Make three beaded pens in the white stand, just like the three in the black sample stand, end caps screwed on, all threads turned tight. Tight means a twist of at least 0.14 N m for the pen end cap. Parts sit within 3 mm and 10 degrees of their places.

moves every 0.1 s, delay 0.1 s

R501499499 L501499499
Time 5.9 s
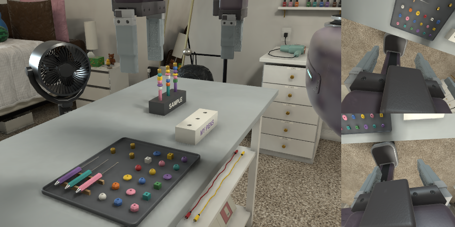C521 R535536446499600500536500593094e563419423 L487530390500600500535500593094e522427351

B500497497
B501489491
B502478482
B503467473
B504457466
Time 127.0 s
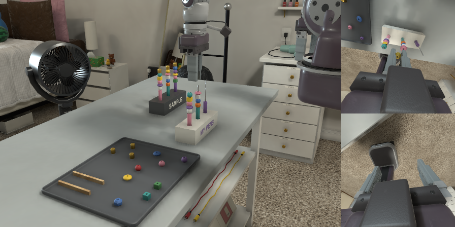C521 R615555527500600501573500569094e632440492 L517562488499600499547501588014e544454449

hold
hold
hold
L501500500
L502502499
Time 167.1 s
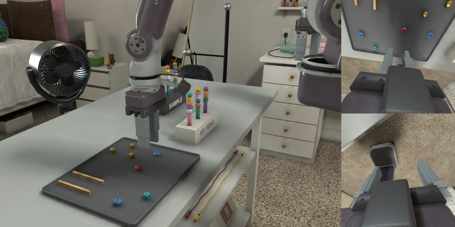C521 R614555527500600501573500569094e632441490 L482586418501600501547499588028e514467412

L478523455
L479522456
L482519461
L486515471
L491510480
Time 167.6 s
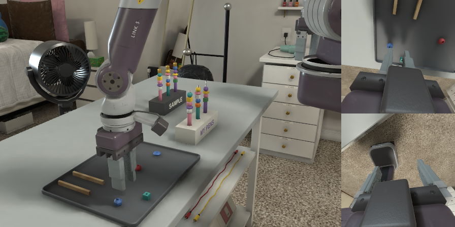C521 R614555527500600501573500569094e632441490 L471598397500600501547499588028e506480399

L497504490
L500500497
hold
hold
hold
hold
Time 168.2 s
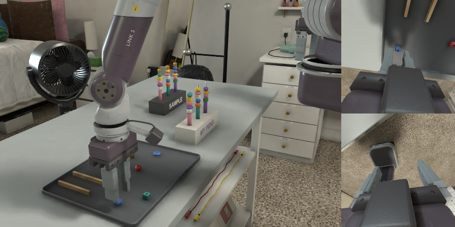C521 R614555527500600501573500569094e632441490 L470599395500600500547500588028e505481397

hold
L502499501
hold
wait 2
L500507500500501500500
L498514499
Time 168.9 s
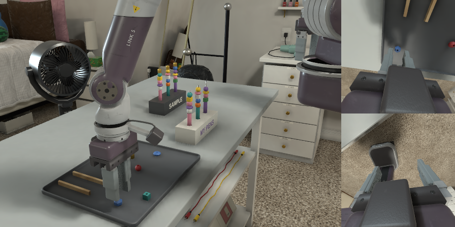C521 R614555527500600501573500569094e632441490 L470599395500600500547500588028e505482397

L499513499
L500509500
hold
L501500500
hold
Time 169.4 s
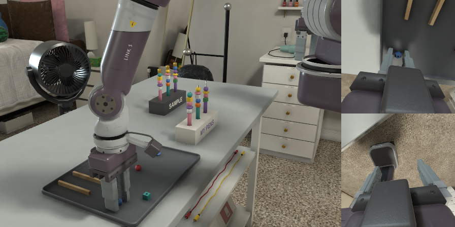C521 R614555527500600501573500569094e632441490 L469605395500600500548500588028e503487397

L501499500500500500486
hold
hold
hold
L502493500
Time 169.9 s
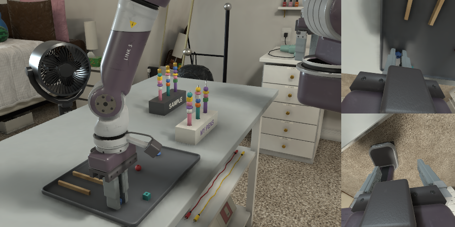C521 R614555527500600501573500569094e632441490 L469605395500600500548500588016e503487397

L503482502
L507475512
L514474526
L520475536
L522475541
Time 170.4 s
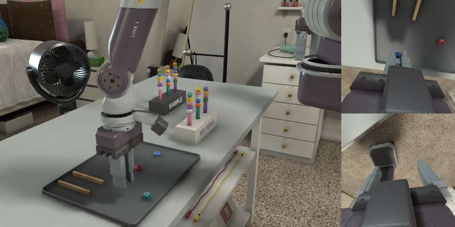C521 R614555527500600501573500569094e632441490 L474594405499600500548501588016e508475404

L523476543
L523477543
L522477542
L523477542
L523477542
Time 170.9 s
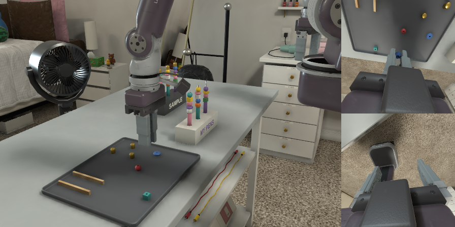C521 R614555527500600501573500569094e632441490 L487581428499600499548501588016e519463419

L522477542
L522477541
L522477542
L522477543
L523478542
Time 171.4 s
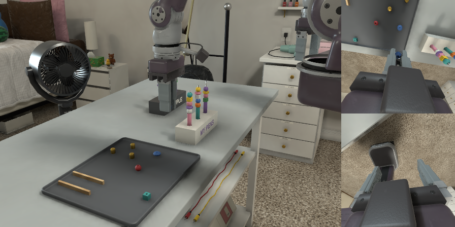C521 R615555527500600501573500569094e632441490 L499569451499600500548501588016e532454430

L523481544
L523486545
L524490547
L524495546
L524498546
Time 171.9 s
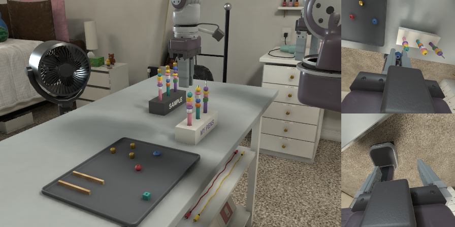C521 R615555527500600501573500569094e632441490 L512562476500600499548501588016e542453441

L524500547
L523500545
L522500543
L519500536501500500500
L513500524
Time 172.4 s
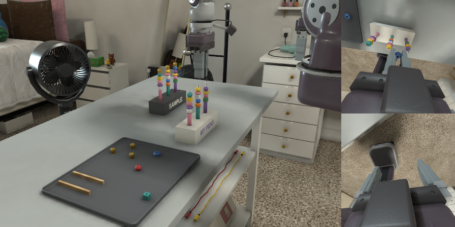C521 R615555527500600501573500569094e632441490 L524562499500600499548501588016e548459453

L508500513
L503499505
hold
hold
hold
hold
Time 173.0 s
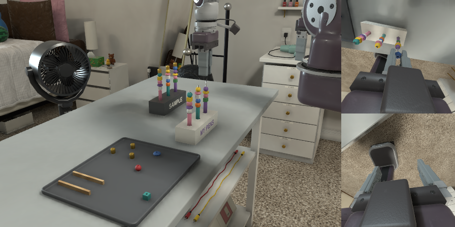C521 R615555527500600501573500569094e632441490 L526562503500600500548500588016e549460455

hold
L499500498
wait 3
L501500499
L502502499
L503503498
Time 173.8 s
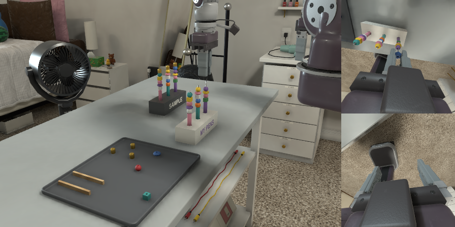C521 R615555527500600501573500569094e632441490 L526563503500600500548500588016e549460455

L503503498
L502504499
L502504499
L501504498
L501504498
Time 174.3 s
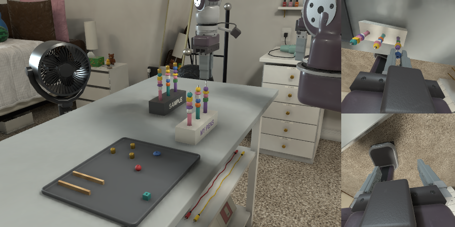C521 R615555527500600501573500569094e632441490 L527565503500600500548500588016e549461456

L501505499
L500504499
L500503499
hold
hold
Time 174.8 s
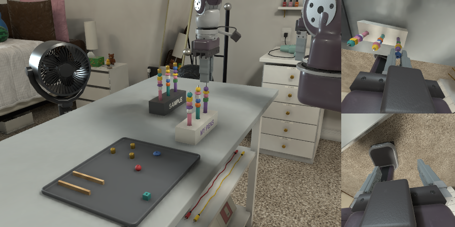C521 R615555527500600501573500569094e632441490 L527568503500600500548500588016e549463457

hold
L500505499
L499511499500500500509
L499508499
L500502499
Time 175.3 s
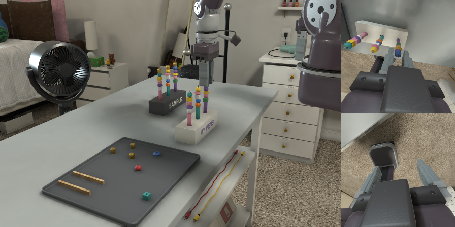C521 R615555527500600501573500569094e632441490 L526571503500600500548500588025e548465458

hold
L501497499
L500487499
L498477497
L488477486
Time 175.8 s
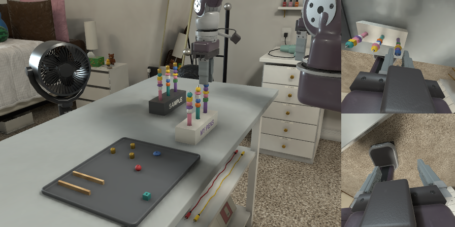C521 R615555527500600500573500569094e632441490 L526566502500600500548500588025e549462456

L476483474
L468491465
L464498462
L463500461
L463500461
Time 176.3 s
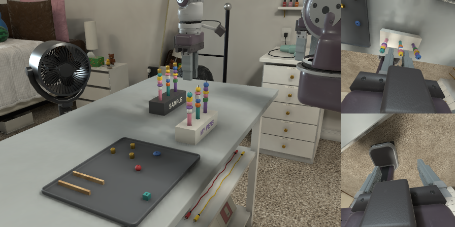C521 R615555527500600500573500569094e632441490 L509562485500600501548499588025e540456445

L464504461
L465510462
L466519464
L469527467
L472533470
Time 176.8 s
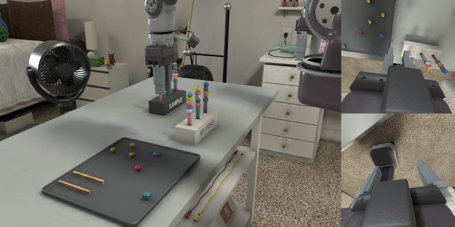C521 R615555527499600501573500569094e632441490 L490570466501600500548499588025e528461437

L474538472
L475539473
L476539474
L477538475500499501500
L479534477
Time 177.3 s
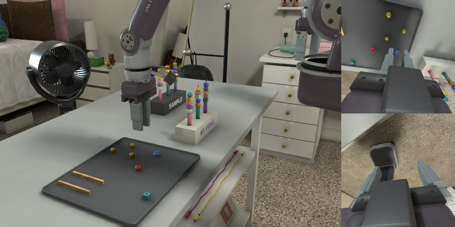C521 R614555527499600501573500569094e633441490 L476591452501600500547499588025e513478433

L485525483
L491516489
L496508494
L499502498
hold
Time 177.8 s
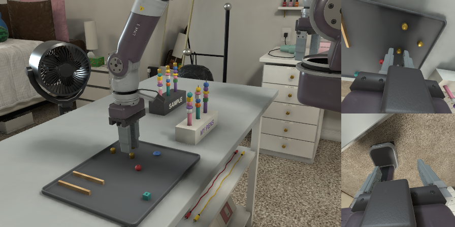C521 R615555527500600501573500569094e632441490 L470599447500600500547500588025e509486430

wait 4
L501499500
hold
hold
L503507500
L504514501
L503513501
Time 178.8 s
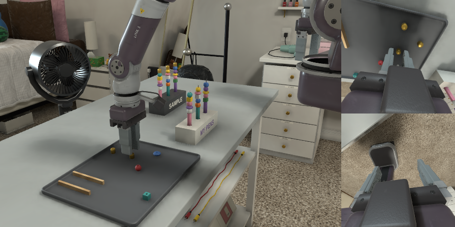C521 R615555527500600501573500569094e632441490 L471602447500600500547500588025e508488431

L502509500
L501505499
hold
hold
L501498500500500500475
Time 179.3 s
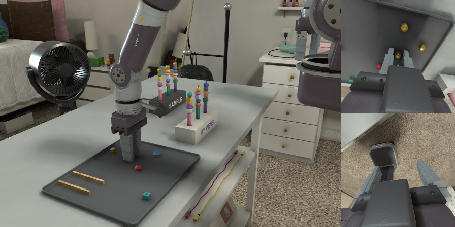C521 R615555527500600501573500569094e632441490 L471605447500600500547500588025e508490431

hold
hold
hold
L501497500
L501488500
L503477502
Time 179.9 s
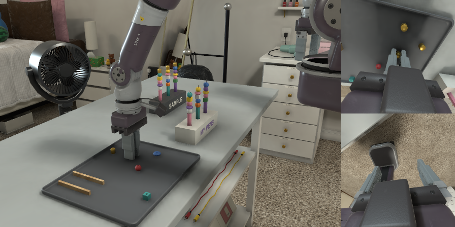C521 R614555527500600501573500569094e632441490 L471604447500600500547500588012e508489431

L511468510
L519462518
L523460523
L525460525
L525462524
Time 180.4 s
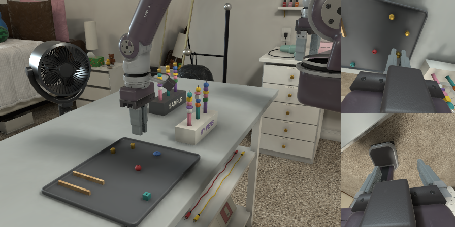C521 R615555527500600501573500569094e632441490 L479585456499600500547500588012e519471435

L525461525
L526463525
L527464527
L529472530
L533480534
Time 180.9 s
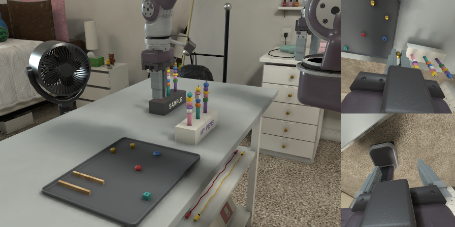C521 R615555527500600501573500569094e632441490 L493566470499600500547500588012e533458439

L535489536
L536496537
L537499537
L536499537
L534499535
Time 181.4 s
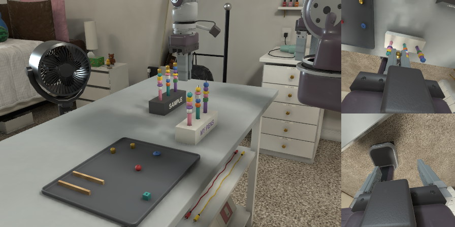C521 R615555527500600501573500569094e632441490 L513562490500600500547501588012e544458449

L531500531
L524500523
L516499515500501500500
L507500507
L502500501
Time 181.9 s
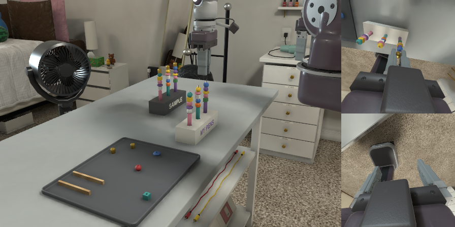C521 R615555527500600501573500569094e632441490 L526562503500600499548501588012e549460455

hold
hold
hold
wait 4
L500501498
L501502498
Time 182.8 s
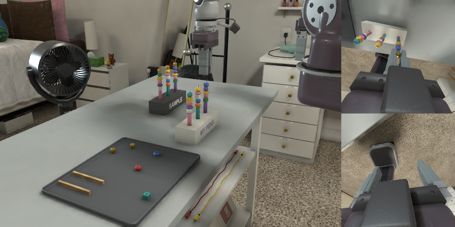C521 R615555527500600501573500569094e632441490 L526562503500600499548501588012e549460455

L502503498
L502504498
L502504498
L502504498
L501504498
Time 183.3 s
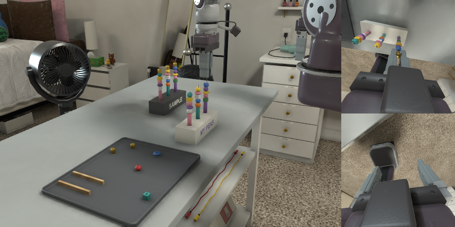C521 R615555527500600501573500569094e632441490 L526564503500600499548501588012e549461456

L501504499
L501504499
L501504499
L500504498
L500503498
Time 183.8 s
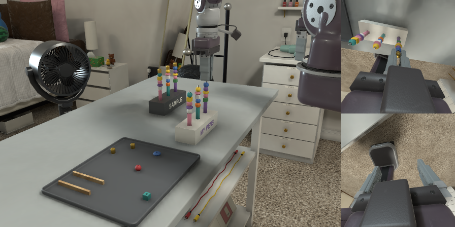C521 R615555527500600501573500569094e632441490 L527567503500600499548501588012e549463457

L500502499
L501503499
L501499499
hold
hold
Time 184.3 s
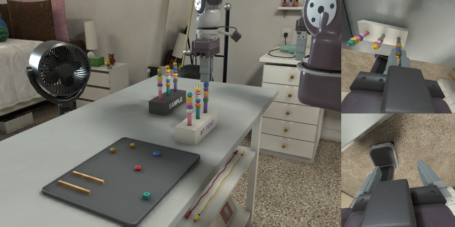C521 R615555527500600501573500569094e632441490 L527568502500600500548501588012e549463457

hold
hold
hold
L500499499500507499500
L499499499500518499500
L499499499500533499500
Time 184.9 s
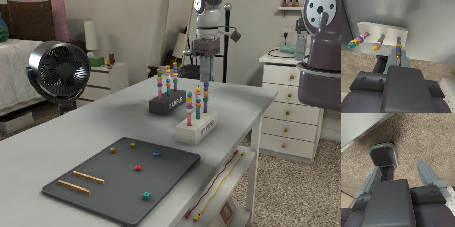C521 R615555527500600501573500569094e632441490 L527568503500600499555500583012e549463457

L500499499501547500500
L500499499501553500500
L501499499500554500500
L501499499500554500500
L500499499500554499500
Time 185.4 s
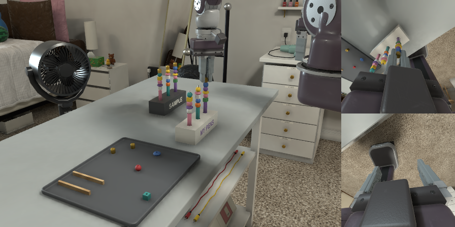C521 R615555527500600501573500569094e632441490 L526568503499600500600501507012e549463457

L500499499500554499500
L501499499500554499500
L501499499500555499500
L501499499500554499500
L500499499501553500500
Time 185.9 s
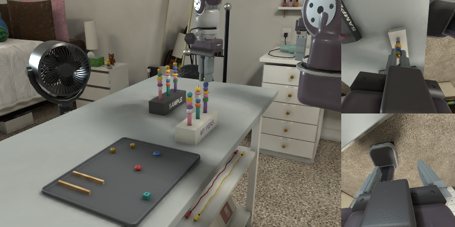C521 R615555527500600501573500569094e632441490 L526568503500600500547500412012e549463457

L500499498501553500500
L501499498500555499500
L501499499500551499500
L500499499500531500500
L500499499500511500500
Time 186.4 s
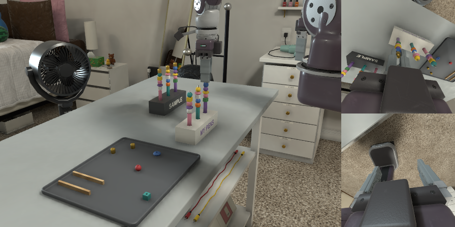C521 R615555527500600501573500569094e632441490 L526568503500600500462500407012e549463457

hold
hold
R500499499500504500460 L500499499500477500510
R500499499500509500460 L500499499500454500500
R500499499500513500460 L501499498500446500500
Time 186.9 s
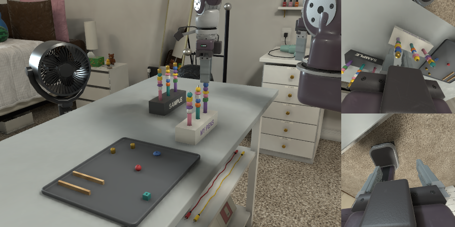C521 R615555527500600500577500564058e632441490 L526568503500600500493500400022e549463457

R500499499500516500472 L501499499500445501500
R500499500502516501500 L500499499500445501500
R499499503505513503500 L500499499500446500500
R496499507510507505500e502497494 L500499498500446500500
R494499511515502507500e502494496 L500499499500446500500e499501501
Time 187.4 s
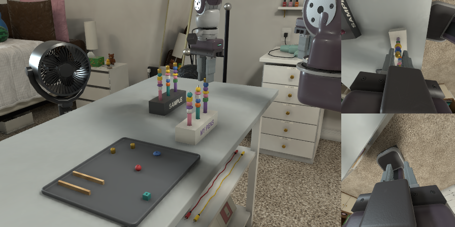C521 R614555529496600509590500543030e633440489 L526567503499600500583501445022e549463457

R493498512516500508500 L500500499500446500500
R493498512517499509500 L500500499500446500500
R494498512517499509500 L501499499500446500500
R494497512517500508500 L501498499500445500500
R494496512517500509500 L500499499500446500500
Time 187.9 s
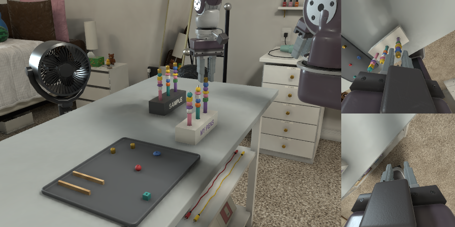C521 R610555536482590538590500543030e634440486 L527568503500600500590500544022e549463457

R494496512517500509500 L500499499500446500500
R494496511517500508500 L501499499500446500500
R492497509517499508500 L501499499500445500500
R484503500513497507500 L500499499500445500500
R475509490508494505500 L500499499500446501500
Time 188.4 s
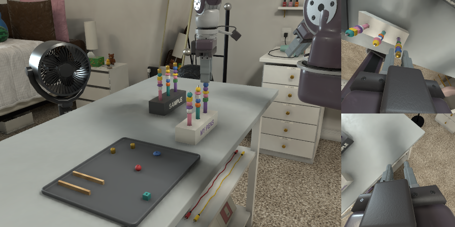C521 R605554541469572562589500545030e632446488 L527567503500600500507500600022e549463457

R468513482505492503500 L500500499500446501500
R465515478503491503500 L500500499500446500500
R464516476503490503500 L500499499500446500500
R463516476503490503500 L500499499500445500500
R463516476502490503500 L501499499500445501500
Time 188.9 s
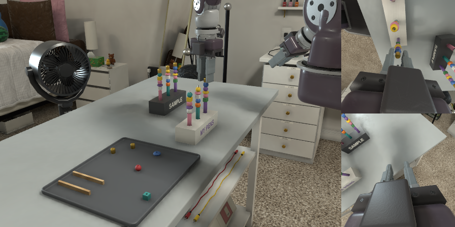C521 R586563531456565561582501558030e618457489 L526568503501600500418501557022e549463457

R464516476502490503500 L501499499500449501478
R464517476503490503500 L501499499500469500500
R464517476503490503500 L501499499500493500500
R463516476502490503500 L500499499500522500500
R464516476502490503500 L500499499501544500500
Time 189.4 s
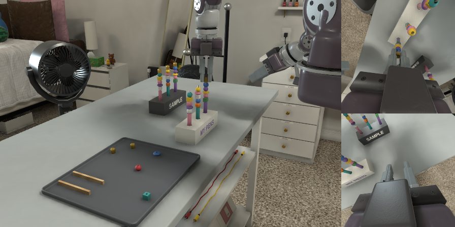C521 R565572519442560556571502571030e603469485 L526568503500600500404500526012e549463457

R464516476503490503500 L501499499501553500500
R464516476503490503500 L501499499500554500500
R464516476502490503500 L501499499500554499500
R465517475502490502500 L501499499500555499500
R465516475502490502500 L501499499500555499500
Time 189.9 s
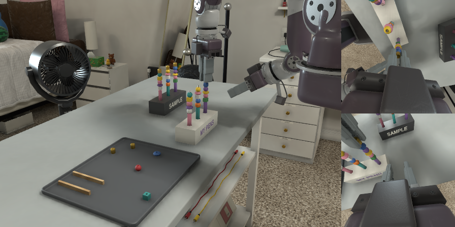C521 R545581507431553548557501582030e592482477 L526568503500600500473500596012e549463456

R467515477502491503500 L501499499500554500500
R474512482502492502500 L501499499500555500500
R483508487501494501500 L501499499499554499500
R492503493 L501499499499554500500
L501499499500554500500
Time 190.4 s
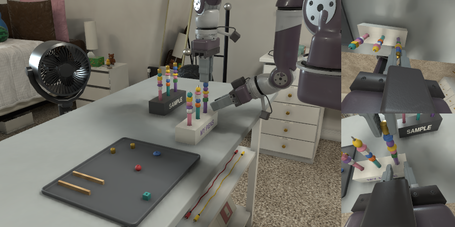C521 R533587499424550542548500588030e587490474 L526568503500600500570500572012e549463457

L501499499500554500500
L501499499499555500500
R500500499 L501499499499554500500
L501499499500554500500
L500499499500554500500
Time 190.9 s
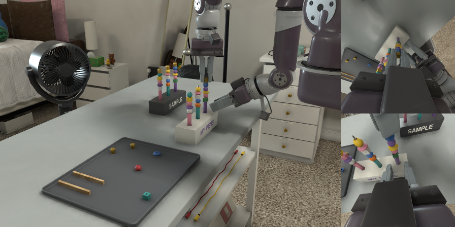C521 R533587499424550541548500588030e587490474 L527568503500600500597500477012e549463457

L500499499500555500500
L501499499500554500500
L501499499500555500500
L501499499500554500500
L501499499500551500500
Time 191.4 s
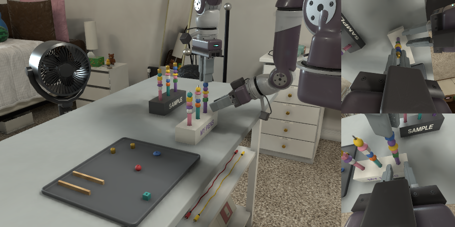C521 R533587499424550541548500588030e587490474 L526568503500600501528501404012e549463456

L501499499499531500500
L501499499499510500500
hold
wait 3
R501498499
hold
